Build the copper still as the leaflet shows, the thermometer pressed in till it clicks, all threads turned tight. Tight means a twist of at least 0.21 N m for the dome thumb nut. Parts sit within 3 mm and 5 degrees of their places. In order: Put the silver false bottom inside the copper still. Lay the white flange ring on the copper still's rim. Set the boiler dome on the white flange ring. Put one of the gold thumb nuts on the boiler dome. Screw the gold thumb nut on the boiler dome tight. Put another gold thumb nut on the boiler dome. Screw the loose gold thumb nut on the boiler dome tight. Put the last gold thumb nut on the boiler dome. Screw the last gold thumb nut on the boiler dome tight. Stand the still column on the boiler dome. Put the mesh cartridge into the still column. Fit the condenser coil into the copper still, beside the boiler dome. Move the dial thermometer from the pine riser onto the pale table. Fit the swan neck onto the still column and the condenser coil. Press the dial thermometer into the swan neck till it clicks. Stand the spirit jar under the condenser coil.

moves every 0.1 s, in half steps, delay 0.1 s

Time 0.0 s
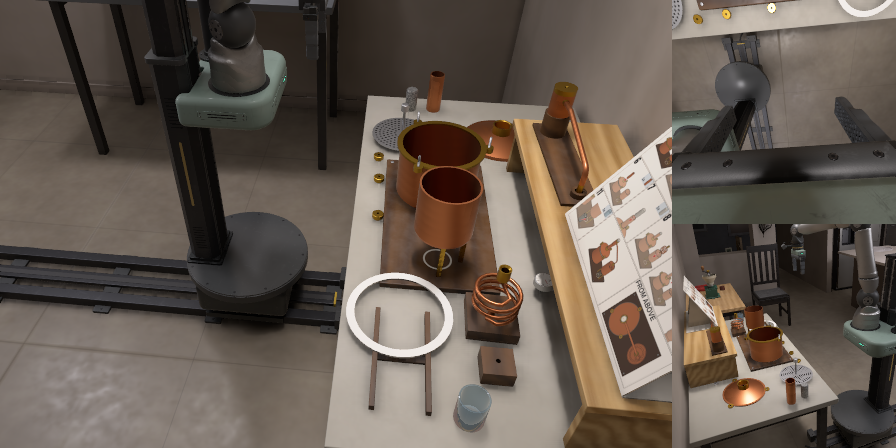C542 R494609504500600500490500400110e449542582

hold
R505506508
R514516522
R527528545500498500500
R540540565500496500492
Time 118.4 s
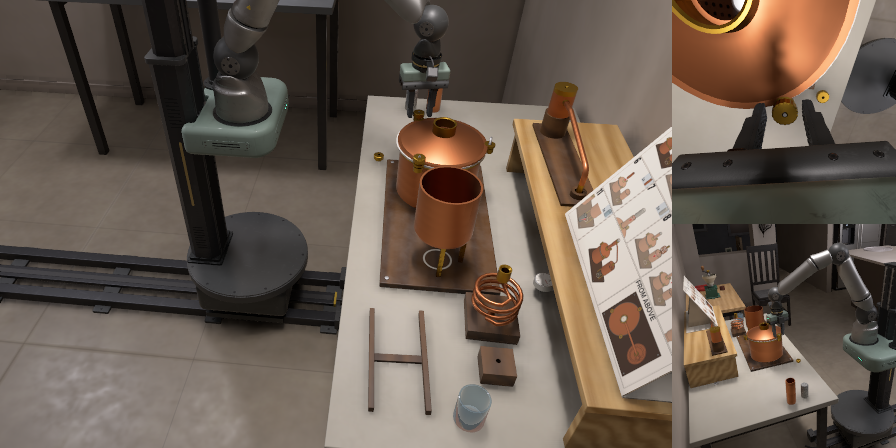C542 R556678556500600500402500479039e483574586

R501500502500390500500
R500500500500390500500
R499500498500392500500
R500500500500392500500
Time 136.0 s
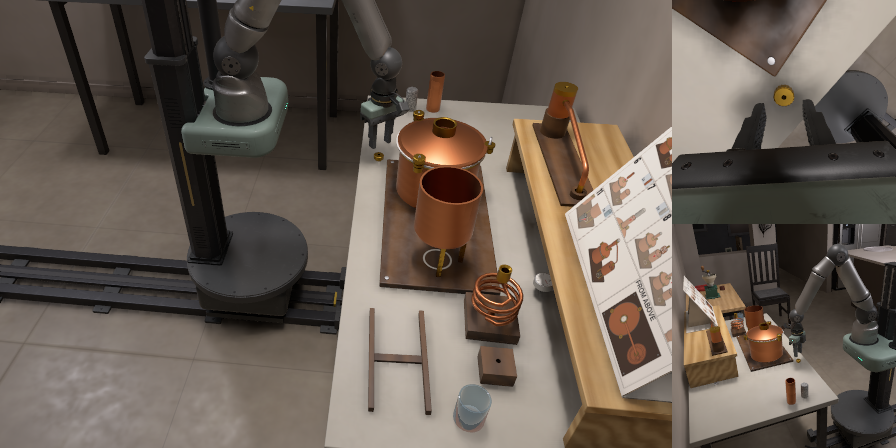C542 R534709569500600500417500444040e486576588

R500542500502500499500
R501532502
R500520500
R500510500
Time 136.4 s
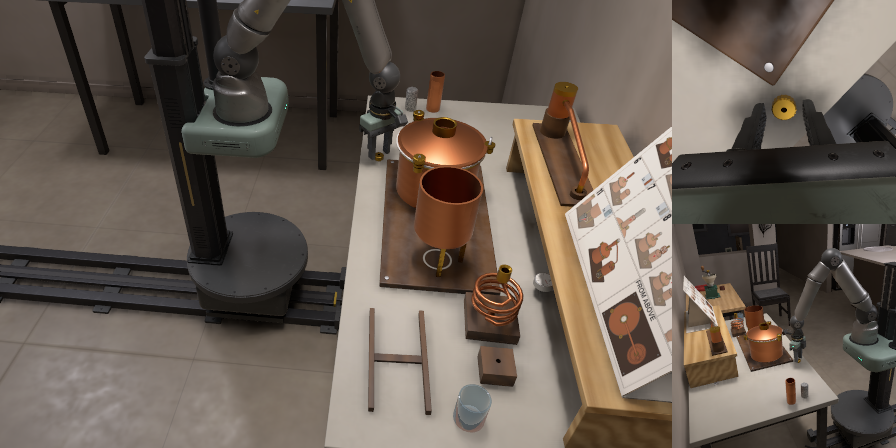C542 R534717570500600500418500443040e493580585

hold
R500500500
R500500500500500500481
hold
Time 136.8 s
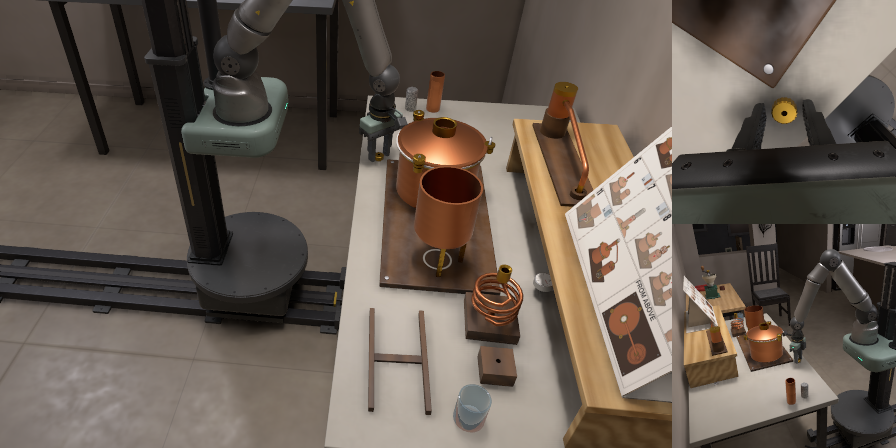C542 R534719570500600500418500443040e494580585

hold
hold
hold
R500500500500500500493
R500500500500500500504
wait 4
R500482500
R501460497
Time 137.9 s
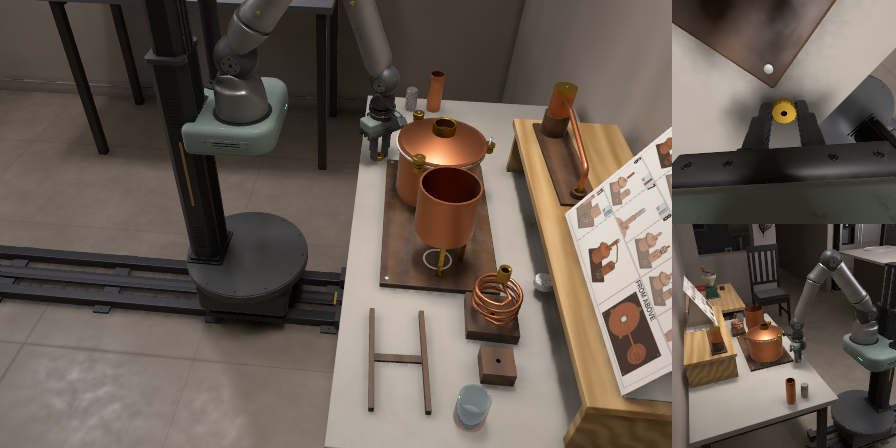C542 R534717570500600500418500443027e493580585

R498440494500498500500
R501424490500492500500
R505404482500480500500
R511392473500466500500
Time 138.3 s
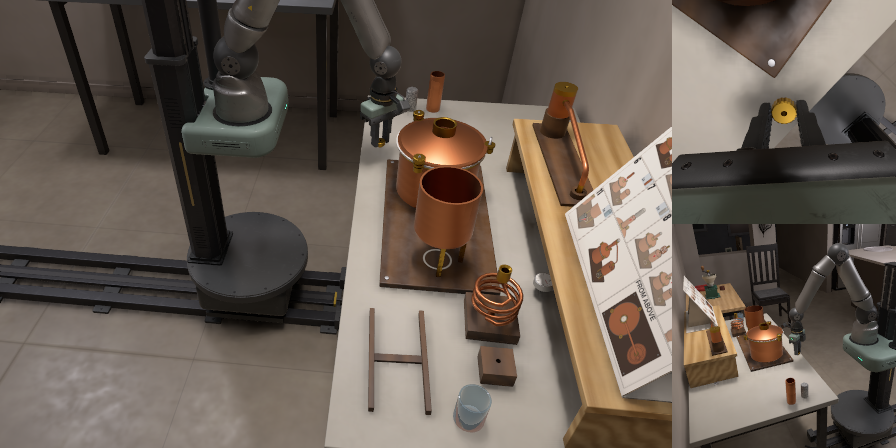C542 R534704568501600500420501439027e484574587

R519388464500456500500
R528390455500448500500
R541396449499440503500
R553406446499434503500
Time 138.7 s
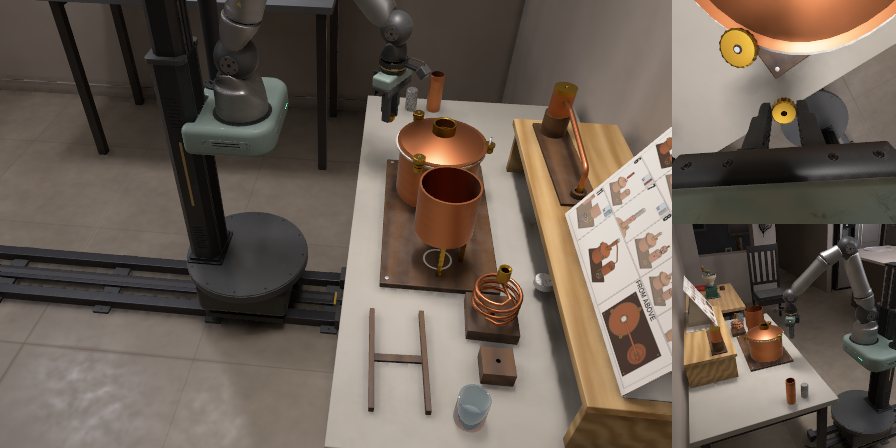C542 R539679559501600500447501415027e471568586

R572420446500432500500
R586434446502432499500
R599450447500432500500
R606464450500432500500
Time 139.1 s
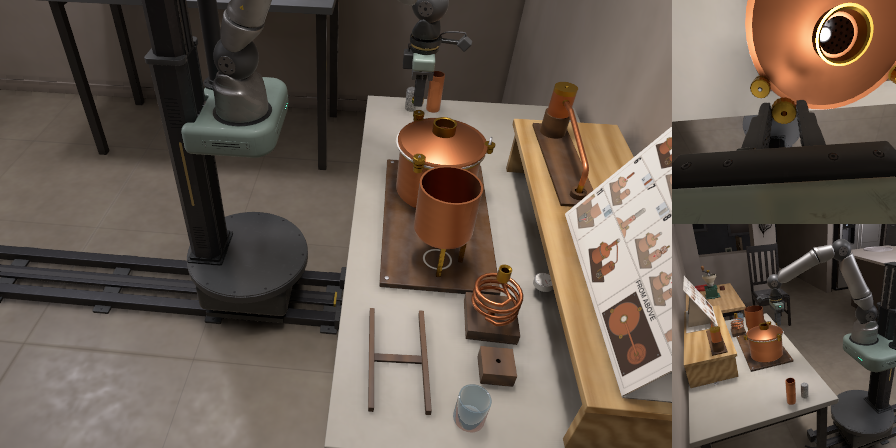C542 R558661546499600501502501400027e480573579

R611478451499436498500
R610488449499440498500
R605500452499448498500
R597512458499458498500
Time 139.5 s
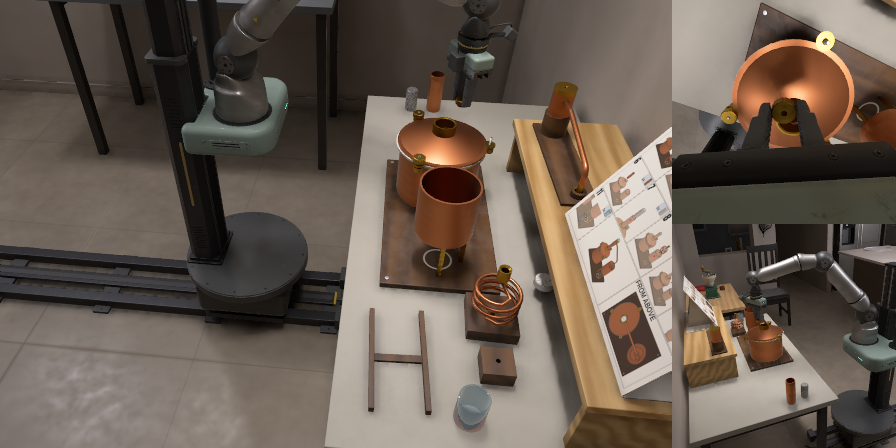C542 R579658536499600501542501409027e494584571

R579524467499474498500
R560534475499488498500
R538532485
R521526491
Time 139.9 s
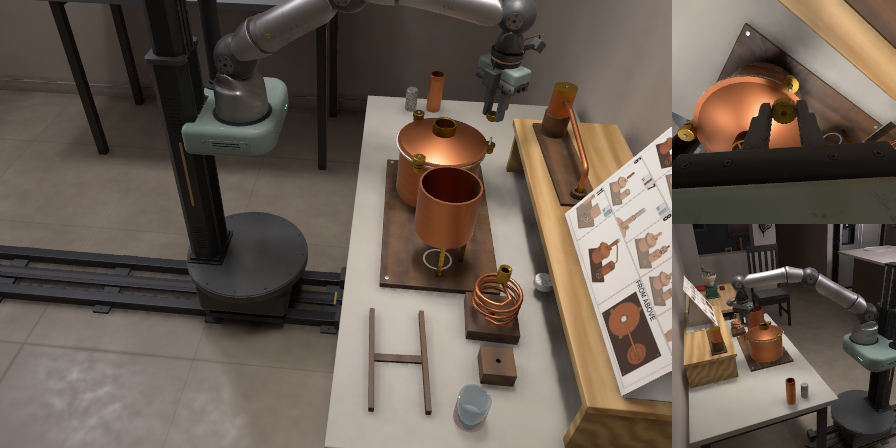C542 R595664530499600500557501418027e510603563

R509512496
hold
hold
hold
hold
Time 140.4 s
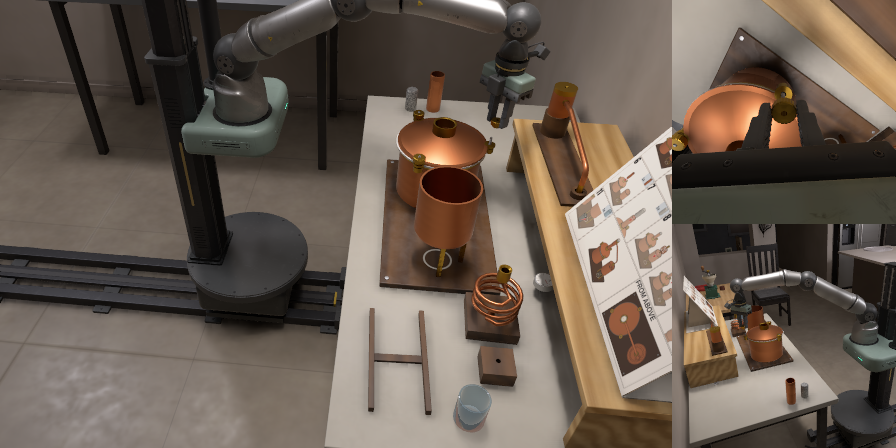C542 R597666529499600500556500417027e513607562

R498504501
R497508499
R497510499
R499510498
R497510499500498500500
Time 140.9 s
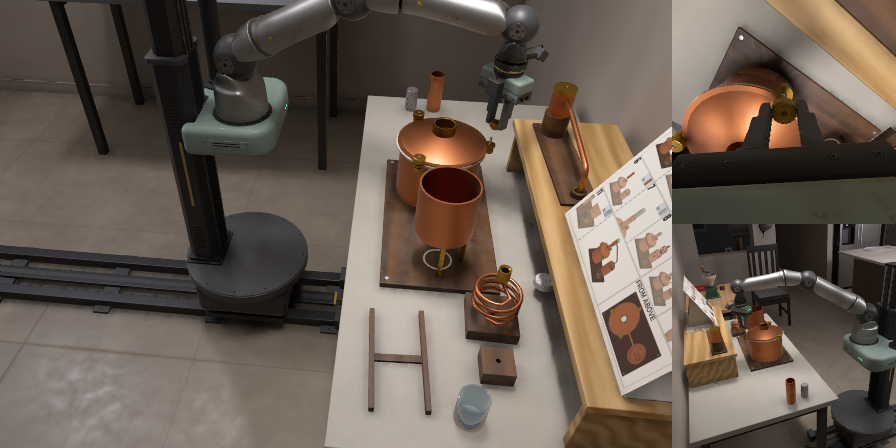C542 R596668529499600500556500417027e512607562

R497510499
R497508499
R498510501
R497510499
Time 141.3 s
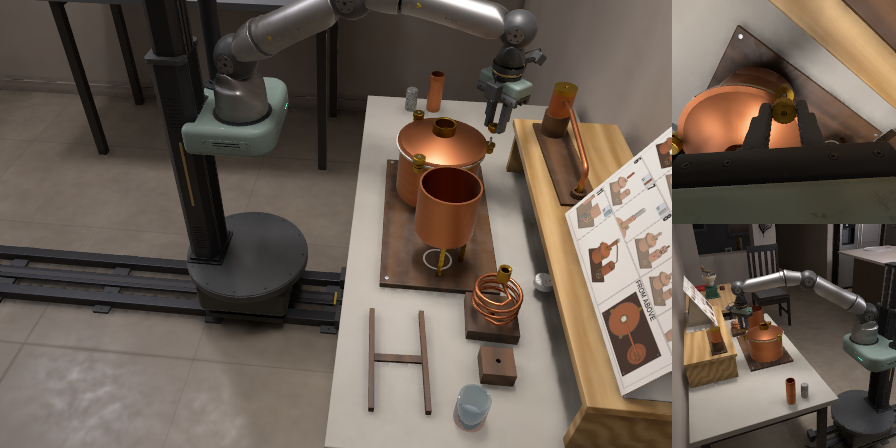C542 R596670529499600500557500418027e512606562

R499510498
R499510498
R498512501501500502500
R500510500
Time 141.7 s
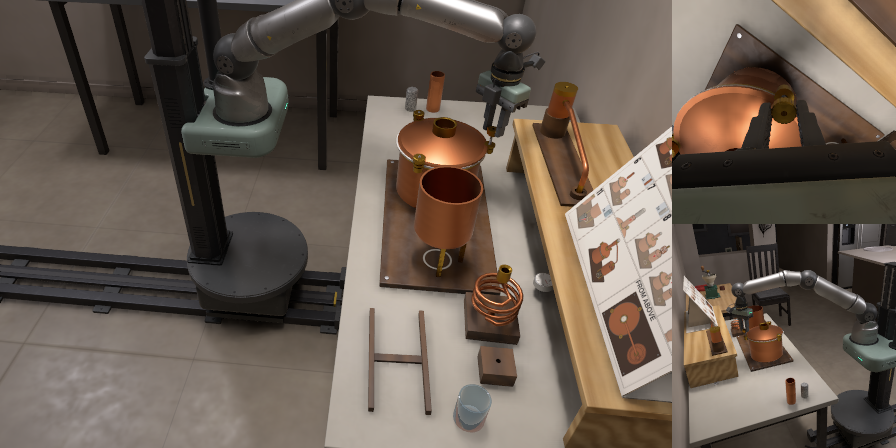C542 R595672529499600500557500418027e512606562

R500510500
R500510500
R500510500
R500510500
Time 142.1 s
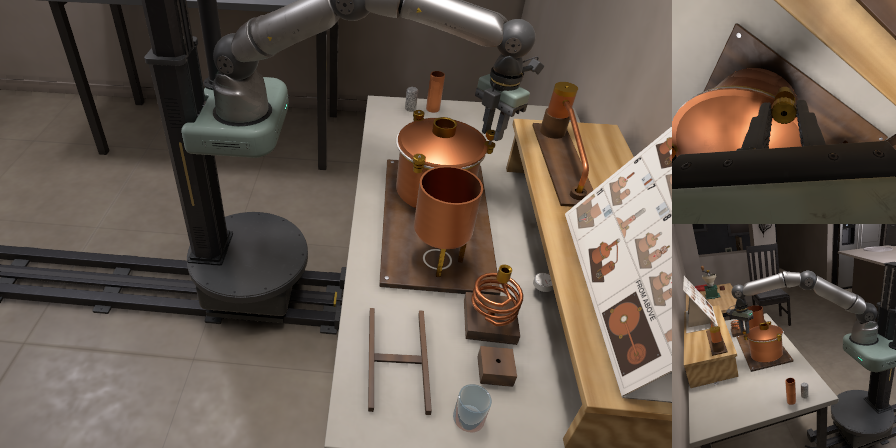C542 R595674529499600500557501418027e512607562

R500510500
R500510500
R500508500
R500506500
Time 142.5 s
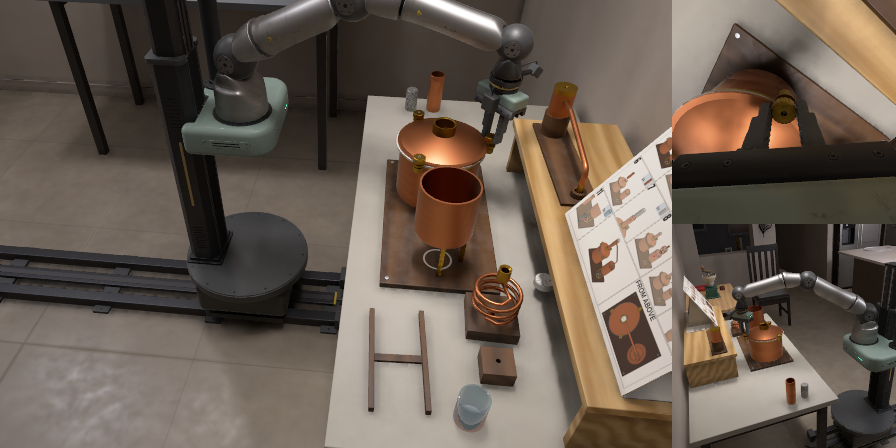C542 R595677529499600500557501418027e513607562

hold
hold
R500502500500526500500
R500502500500554500500
R498502501498578501500
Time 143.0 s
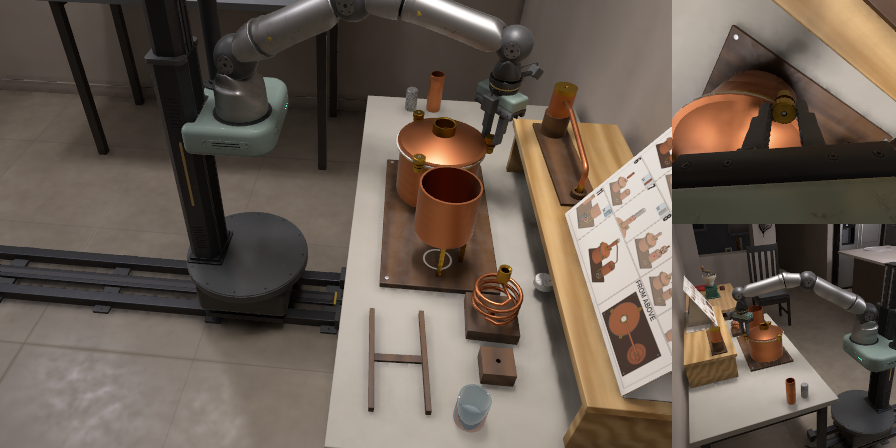C542 R595677528499600500551501414027e513607562

R498502501498594501500
R498502501498600501500
R498502501498602501500
R498502501498604501500
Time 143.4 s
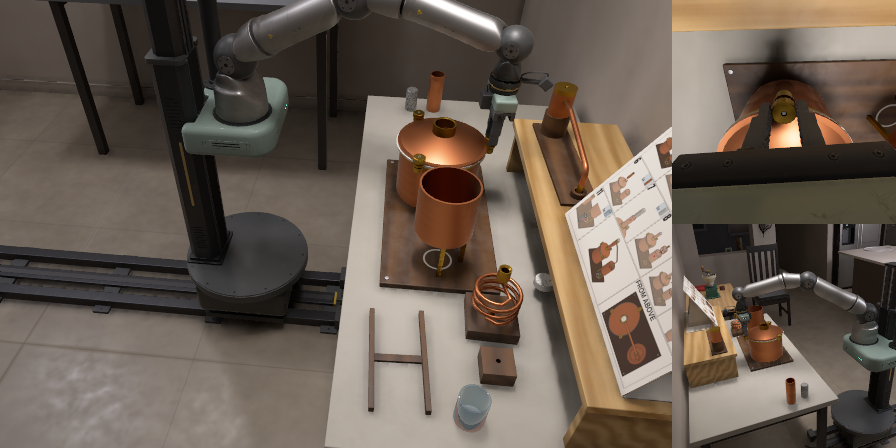C542 R595677528499600500487500401027e514607565

R499502503498604501500
R499500503498602501500
R499500503498602501500
R499500503498604501500
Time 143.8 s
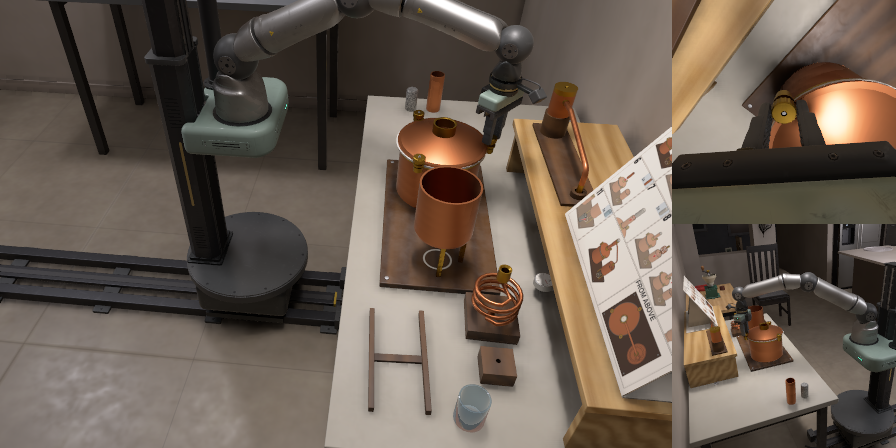C542 R595677528499600501421500439027e515608568

R499502503498604501500
R499502503498602501500
R499502503498602501500
R499502503498604501500
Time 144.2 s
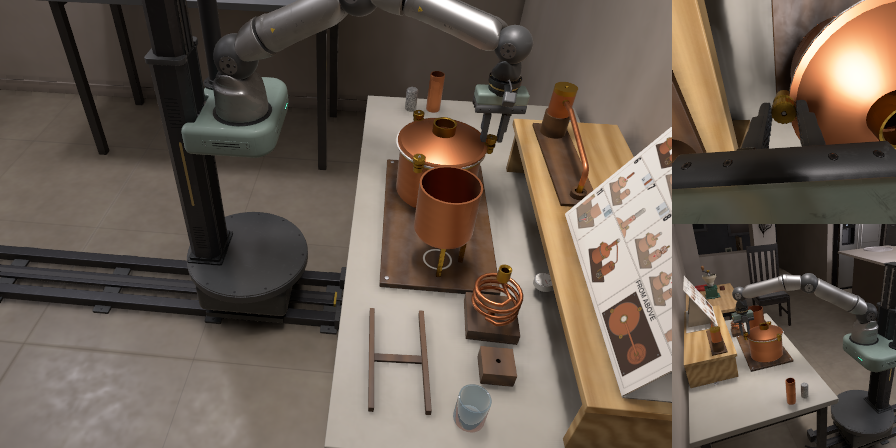C542 R595677528500600500401500513027e517608571

R501502502499604503500
R501502502500602500500
R501502502500600500500
R501500502500586500500
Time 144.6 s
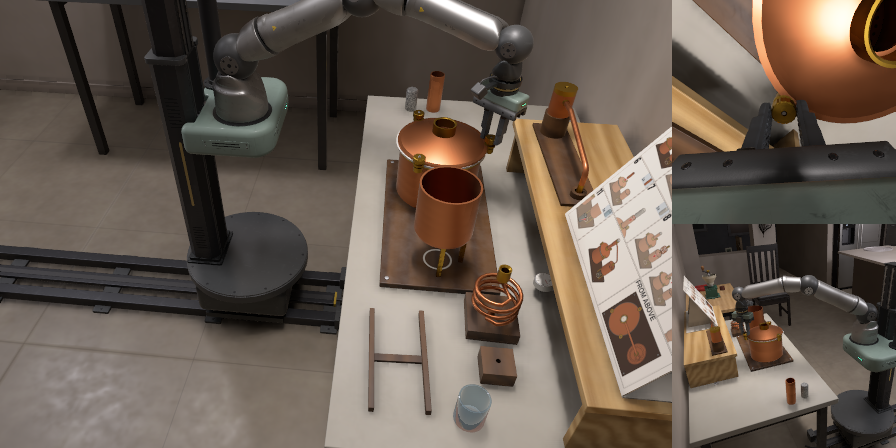C542 R595677528499600500439499579027e518609574

R501500502498566501500
R501500502498544501500
R501502502500528500512
hold
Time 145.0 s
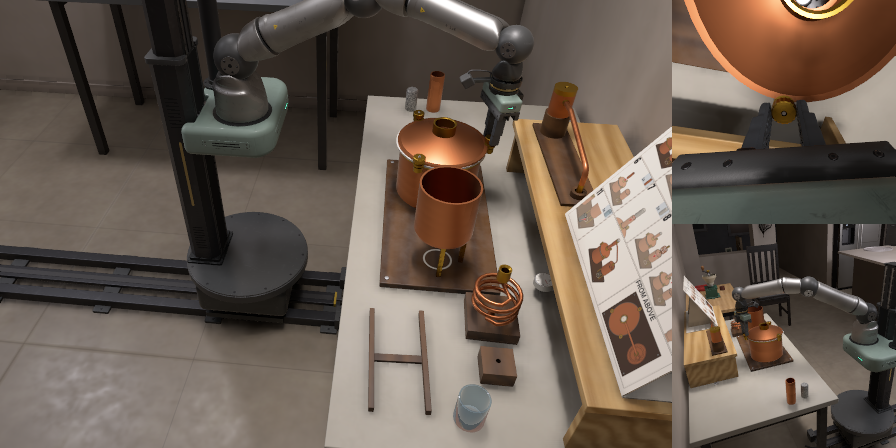C542 R595677528498600500486500599027e519611576

R500500500500498500500
R500498500500476500500
R500500500500454500500
R500500500500428500500
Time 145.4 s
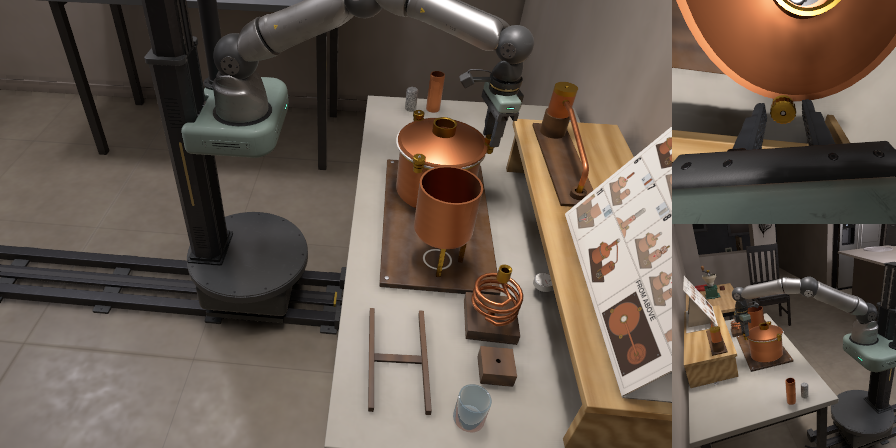C542 R595677529499600500484499599039e519611576

R499500498502408499500
R499500498502398499500
R500500500502396499500
R501500502500396500500
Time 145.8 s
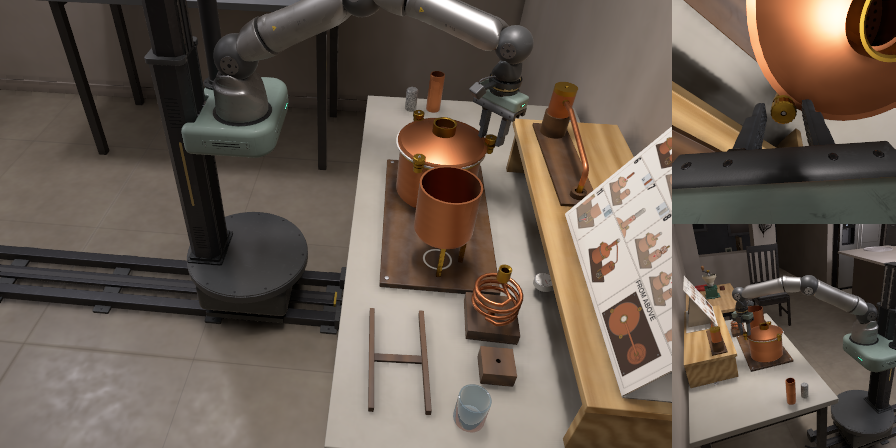C542 R595677528499600500428499569039e518609574

R499500498500398500500
R500500500503398501500
R500500500503396501500
R500500500502396499500
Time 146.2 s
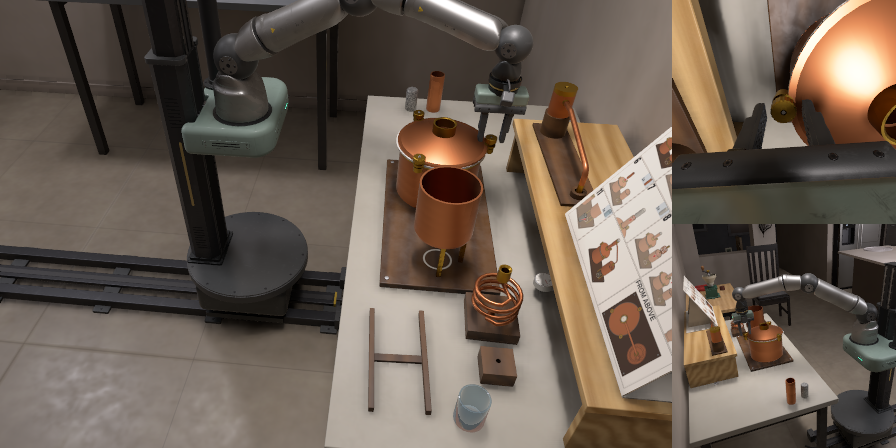C542 R595677529499600500400499498039e516608570

R500500500500396500500
R500500500500396500500
R500500500503396501500
R500498500503396501500
